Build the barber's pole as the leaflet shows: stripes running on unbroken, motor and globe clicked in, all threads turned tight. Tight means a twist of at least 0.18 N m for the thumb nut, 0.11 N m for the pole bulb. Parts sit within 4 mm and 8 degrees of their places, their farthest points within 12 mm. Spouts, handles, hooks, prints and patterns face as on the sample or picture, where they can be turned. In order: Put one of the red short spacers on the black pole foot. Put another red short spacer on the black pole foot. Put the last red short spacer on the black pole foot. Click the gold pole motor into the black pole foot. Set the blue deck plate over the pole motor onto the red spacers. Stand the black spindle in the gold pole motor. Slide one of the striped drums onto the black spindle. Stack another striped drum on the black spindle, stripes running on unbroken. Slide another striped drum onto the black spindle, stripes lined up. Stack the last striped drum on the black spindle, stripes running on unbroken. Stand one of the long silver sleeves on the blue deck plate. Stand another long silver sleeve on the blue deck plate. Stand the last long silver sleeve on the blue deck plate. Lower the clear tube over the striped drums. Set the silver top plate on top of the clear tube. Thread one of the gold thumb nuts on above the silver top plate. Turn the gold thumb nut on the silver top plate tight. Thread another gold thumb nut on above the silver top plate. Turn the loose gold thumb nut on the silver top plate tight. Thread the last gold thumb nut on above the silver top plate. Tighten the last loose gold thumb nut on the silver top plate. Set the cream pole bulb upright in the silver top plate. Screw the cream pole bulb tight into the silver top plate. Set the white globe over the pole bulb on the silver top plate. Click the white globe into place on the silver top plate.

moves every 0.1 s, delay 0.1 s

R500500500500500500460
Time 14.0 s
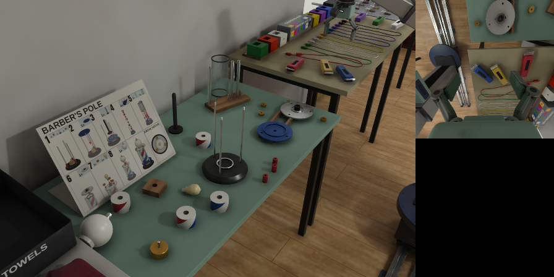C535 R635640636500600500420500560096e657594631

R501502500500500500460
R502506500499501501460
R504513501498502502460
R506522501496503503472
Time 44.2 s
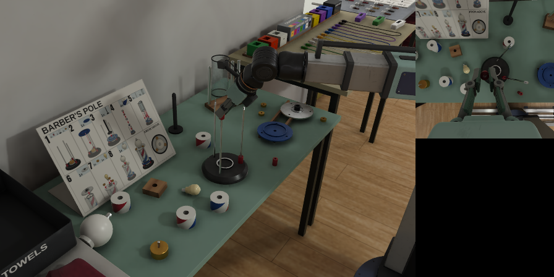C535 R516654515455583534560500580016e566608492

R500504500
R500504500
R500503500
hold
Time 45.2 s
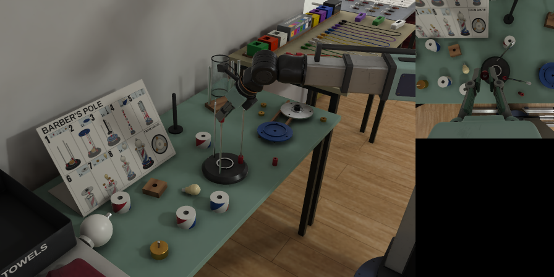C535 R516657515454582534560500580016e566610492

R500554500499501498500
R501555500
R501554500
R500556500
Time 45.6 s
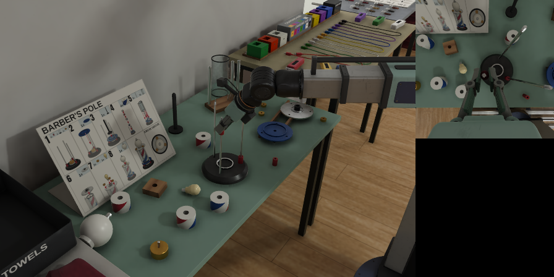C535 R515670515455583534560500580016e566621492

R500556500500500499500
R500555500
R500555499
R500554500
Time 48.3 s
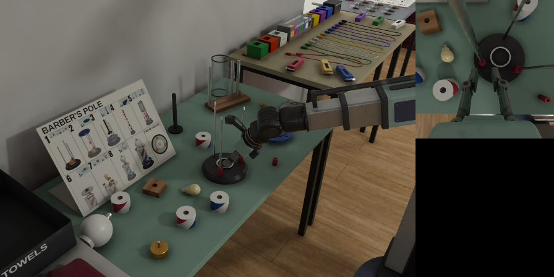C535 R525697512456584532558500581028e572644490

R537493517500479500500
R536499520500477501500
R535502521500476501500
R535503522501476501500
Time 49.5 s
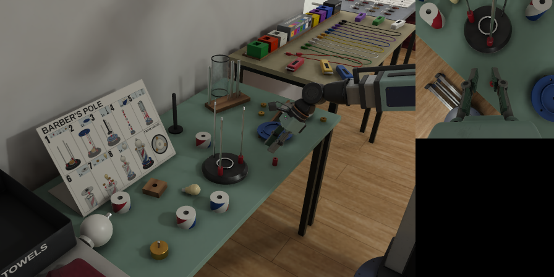C535 R560697531445583492485500599028e610641521

R534509522500479500500
R532511522500483500500
R524513517
R514513511
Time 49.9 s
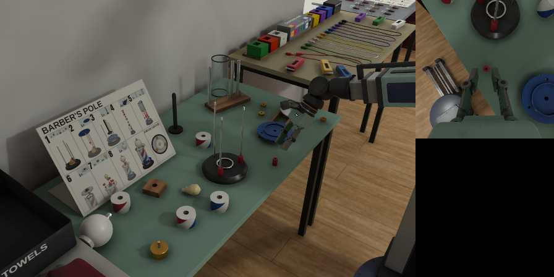C535 R571699537448583479463500593028e618644533

R506510505
hold
hold
hold
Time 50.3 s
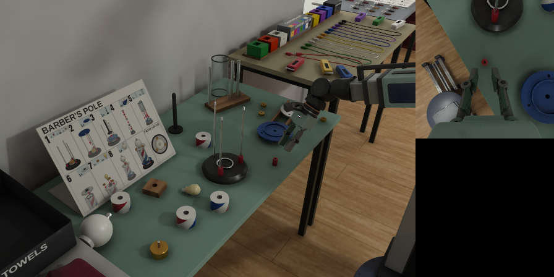C535 R573702539448583478461500592028e620647536

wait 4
R498504499500500500512
R495509497
R489518495
R485525493
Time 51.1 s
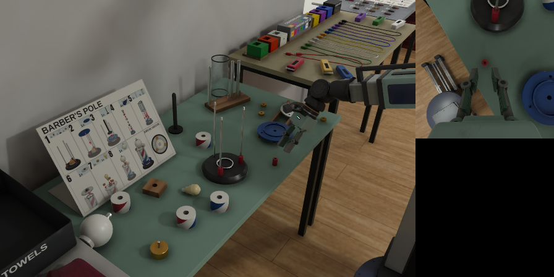C535 R572704539449583478461500592031e620647536

R484527493
R486525494
R488518495
R491514496
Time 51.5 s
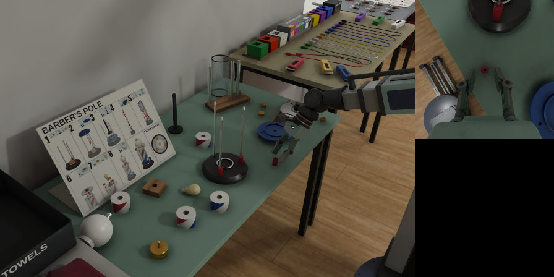C535 R567712537449583478461500592040e615654535

R495508498
hold
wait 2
R500500500500499500469
hold
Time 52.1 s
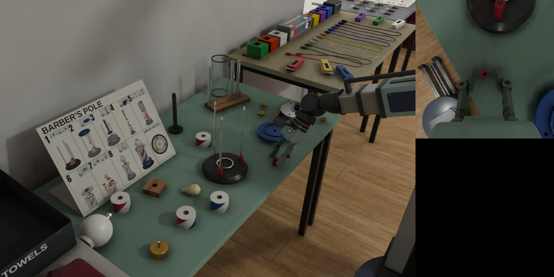C535 R566715536449583478461500592040e613657535

hold
hold
hold
hold
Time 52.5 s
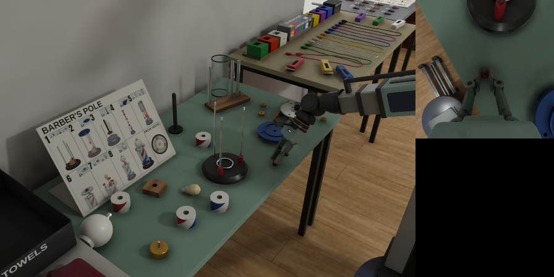C535 R566715536449583478461500592016e613657535

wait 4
R500497500
R500491500
R498480502
R494467504
R487455509
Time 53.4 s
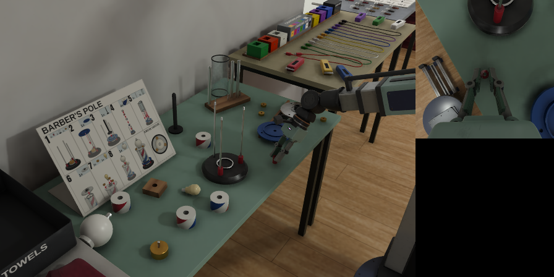C535 R565711536449583478461500592016e613655535

R479446514
R471443520
R464445525
R459447526500501501500
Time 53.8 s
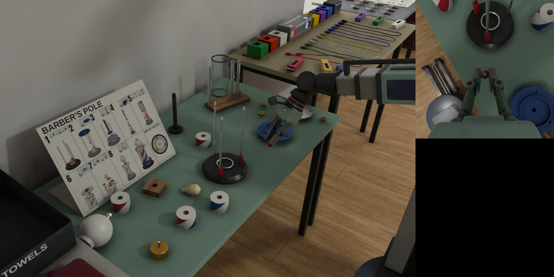C535 R559694541449583478461500592016e608642538

R455449526
R452450521
R450450514
R449450505500500500500
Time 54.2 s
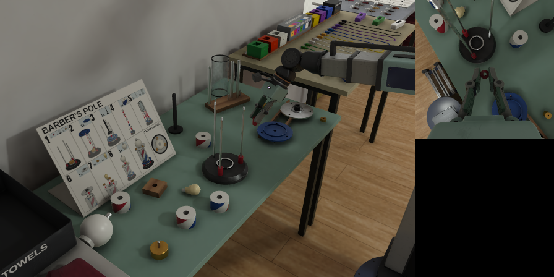C535 R545678549449583478461500592016e596629546

R449449496
R450450487
R451452480
R452456476
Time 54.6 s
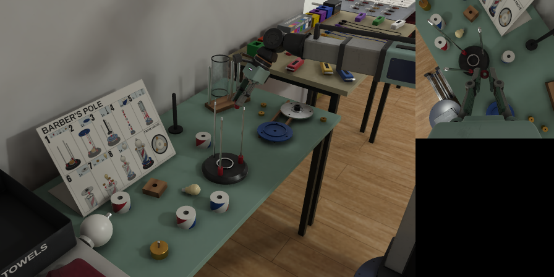C535 R528661548449583479461500592016e580615548

R455462475
R462473479
R473487484
R484497491
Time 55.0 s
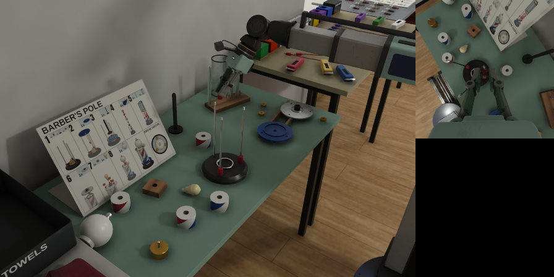C535 R514650541449583479461500592016e566604542

R492502495
hold
hold
hold
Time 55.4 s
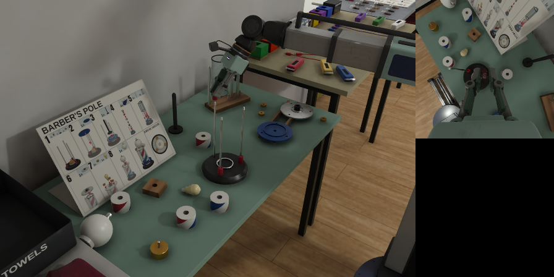C535 R511650539449583478461500592016e562604540

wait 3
R501502500
R501503500
R501505500
R500505500
R500506500
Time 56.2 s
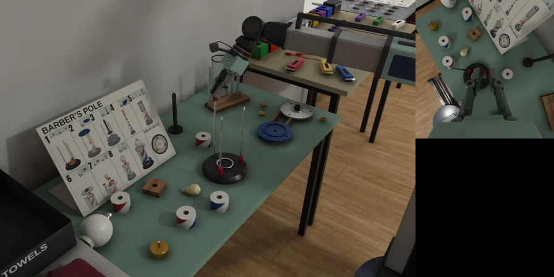C535 R511651539449583478461500592016e563604540

R500506500
R500507500
R500507500
R500507500
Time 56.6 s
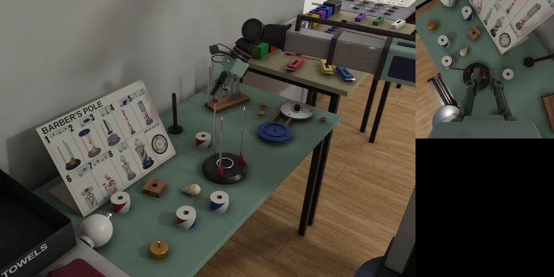C535 R511652539449583478461500592016e563606540

R500506500
R500505500
R500504500
R500504500
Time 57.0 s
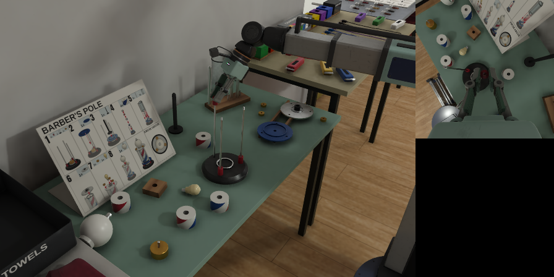C535 R511655539449583478461500592016e563608540

R500503500
hold
R500501500
hold
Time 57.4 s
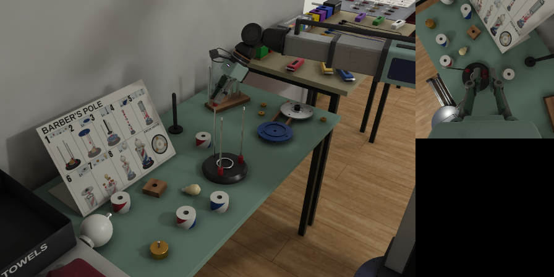C535 R511656539449583478461500592016e563609540

hold
R500505500
R500512500
R500524500
R500536500
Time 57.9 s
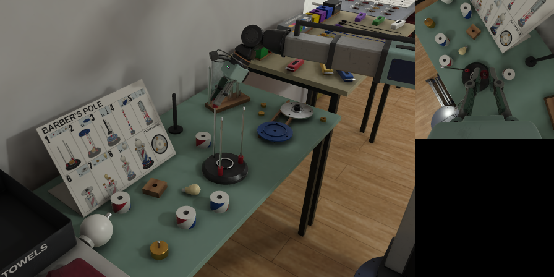C535 R511658539449583478461500592016e563610540

R500546500
R500552500
R501554501
R501555500
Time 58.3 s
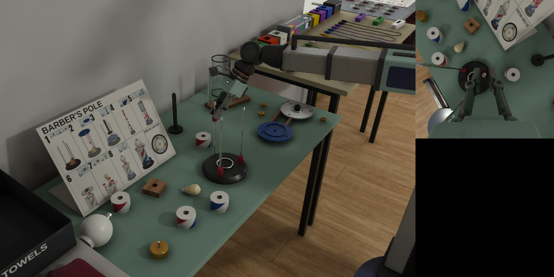C535 R511672539449583478461500592016e563621540

R501555500
R500555500
R500555500
R500554500
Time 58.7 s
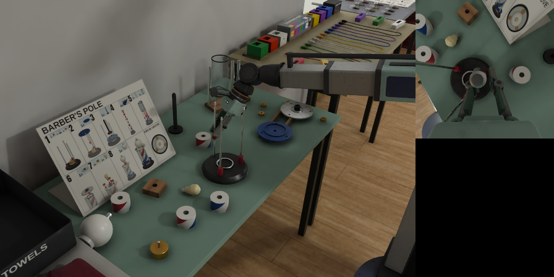C535 R511690539449583478461500592016e562637540

R500547500
R500538500
R500527500
R501518500
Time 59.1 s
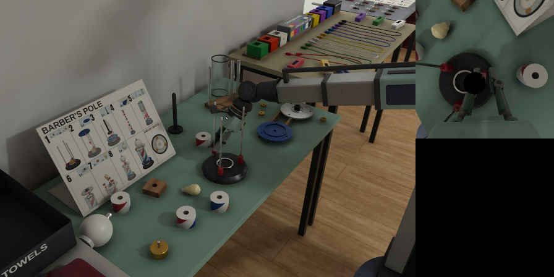C535 R511705539449583478461500592016e562650541

R500510500
hold
hold
hold
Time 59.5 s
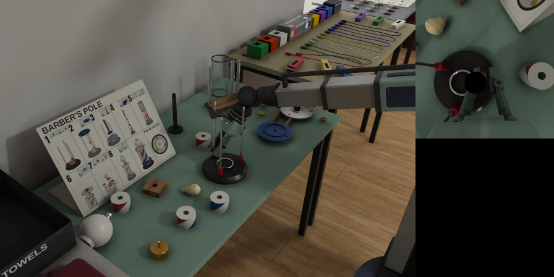C535 R511709539449583478461500592016e562655541

hold
R500500500500500500516
hold
hold
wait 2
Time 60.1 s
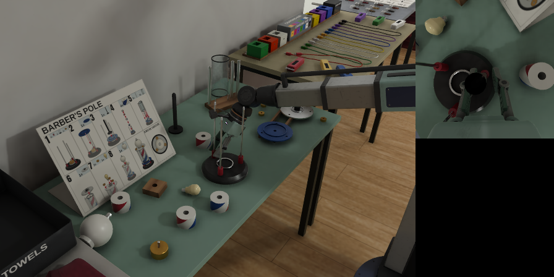C535 R511709539449583478461500592033e562655541

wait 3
R502497501
R505493502
R510484505
R516474507
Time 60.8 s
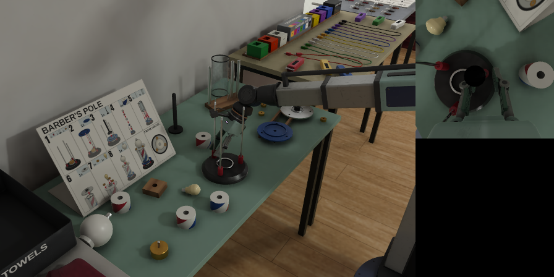C535 R512708540449583478461500592033e562654541

R520460509
R520446509500501499500
R517436507500502498500
R511429505501504497500
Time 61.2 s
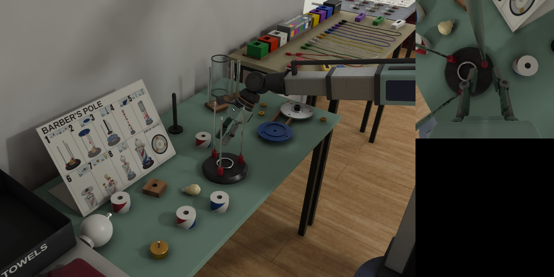C535 R518694542449583479462500592033e568644542

R506427503502505495500
R502426501503506494500
R499427499503506493500
R495427495503507492500
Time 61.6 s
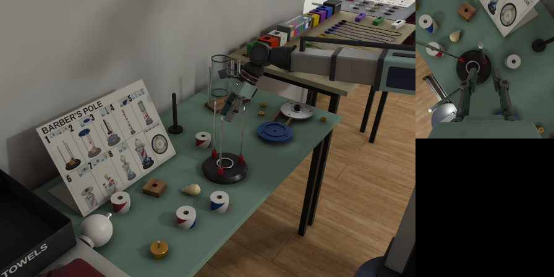C535 R520671543453586483467500594033e569623541

R487436484502507492500
R474451470502507492500
R464474458502507493500
R457497451502507493500
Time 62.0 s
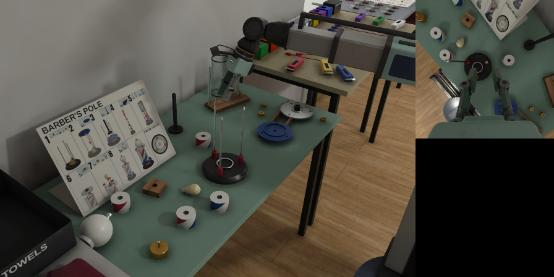C535 R516651538459591489474500597033e563603535

R455514448502507492500
R455524447502507492500
R455528447502507492500
R456530447501507492500
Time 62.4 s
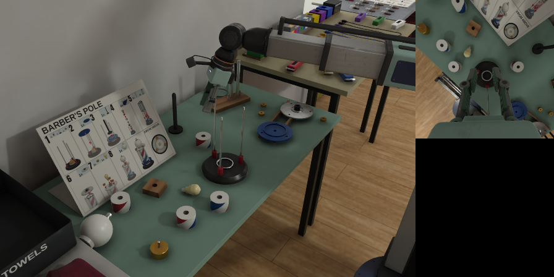C535 R501655522467594494482500598033e546602520

R458529446501507493500
R461529445501507493500
R465530442501507492500
R469530440501507492500
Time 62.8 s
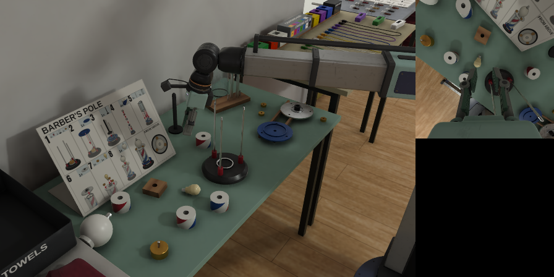C535 R487664504475597498490500600033e528609503

R474530437500507492500
R479530435500507492500
R484529434500507492500
R488530433500507492500
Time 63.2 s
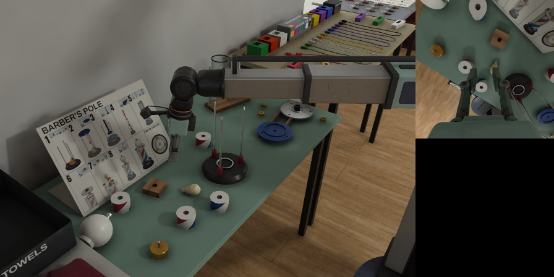C535 R478674484484599500498500600033e514616485

R490530432500507492500
R491529432500507492500
R492530432500507492500
R492531433499506493500
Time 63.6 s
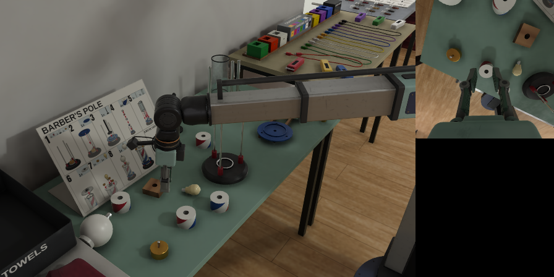C535 R474684462493600501506500600033e504624465

R492532436499505494500
R493532443499504496500
R494530455
R496525471
